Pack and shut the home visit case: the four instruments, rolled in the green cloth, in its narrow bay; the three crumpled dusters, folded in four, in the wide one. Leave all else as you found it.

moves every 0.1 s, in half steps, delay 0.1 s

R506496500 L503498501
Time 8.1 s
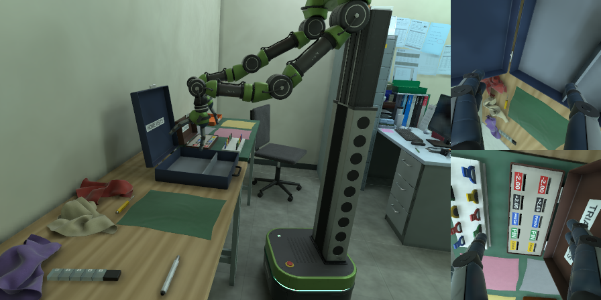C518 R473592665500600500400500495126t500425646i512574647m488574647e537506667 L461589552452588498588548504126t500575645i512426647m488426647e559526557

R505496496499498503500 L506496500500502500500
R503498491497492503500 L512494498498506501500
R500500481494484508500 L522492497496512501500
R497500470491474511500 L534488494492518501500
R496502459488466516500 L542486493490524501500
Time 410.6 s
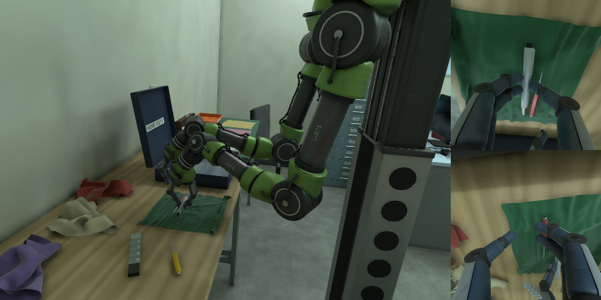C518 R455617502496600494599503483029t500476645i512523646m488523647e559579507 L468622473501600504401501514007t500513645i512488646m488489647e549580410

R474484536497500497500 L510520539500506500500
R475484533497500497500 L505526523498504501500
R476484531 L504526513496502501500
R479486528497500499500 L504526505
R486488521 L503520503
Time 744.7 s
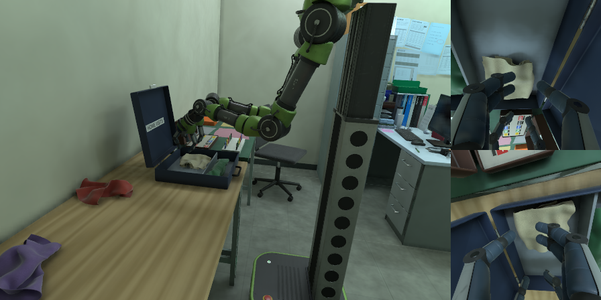C518 R461603607484599499595515471031t500475645i512524646m488524647e573563603 L455603574488596523402485511034t500526646i512475647m488475647e552561511

R517444495505510515500 L506444427495492516500
R517444493507510515500 L506444427494490514500
R517446493506512513500 L505446429492490515500
R515448493506512513500 L504448434493490513500
R513454496504510511500 L505454442493492513500
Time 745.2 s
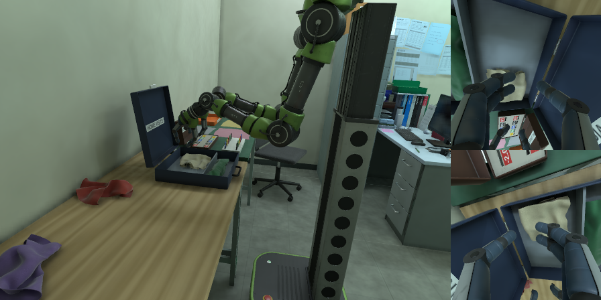C518 R463593606475597504591525466031t500475645i512524646m488524647e577564602 L456593561477595519403475506034t500526646i512475647m488475647e558563505

R511464496503506510500 L505464456
R508474498502504506500 L503474470496496508500
L503486482
hold
hold
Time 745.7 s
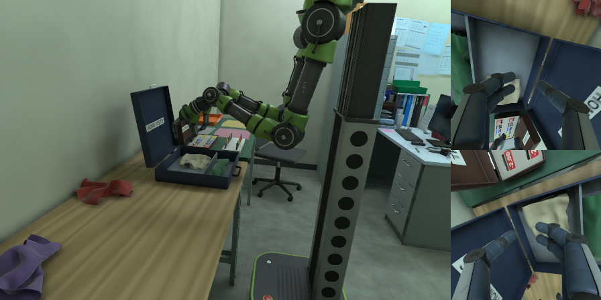C518 R465586606470595507587531462031t500475645i512524646m488524647e580565601 L456586552470594515405469503034t500526646i512475647m488475647e562564503

hold
hold
B500503500
B500510500
B500520500
B500531500
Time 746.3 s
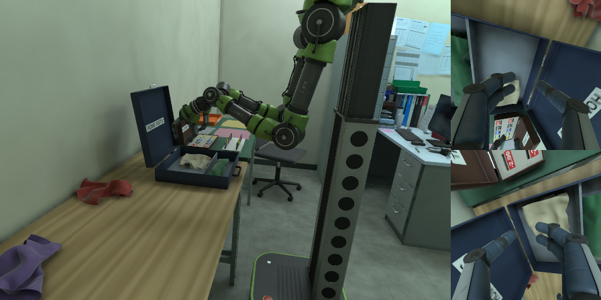C518 R465586605470595507587531462031t500475645i512524646m488524647e579565600 L456586551470594514405469503034t500526646i512475647m488475647e562564501

B500542500
B500551500
B500558501
B500564501
B500568500
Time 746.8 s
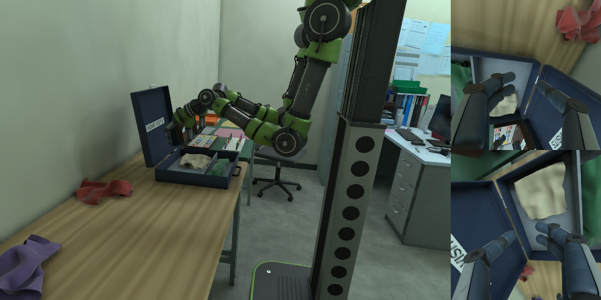C518 R461586582470595507587531462031t500475645i512524646m488524647e576565578 L452586528470594515405469502034t500526646i512475647m488475647e558564479

B500570500
B500569500
B499568501
L502498499 B499564500
B500559500
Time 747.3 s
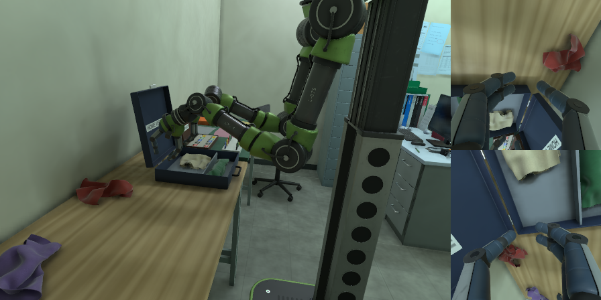C518 R455586548470595507587531462031t500475645i512524646m488524647e570565544 L446586494470594515405469502034t500526646i512475647m488475647e552564445

B500552500
B500543501
B500533500
B500523500
B500512500
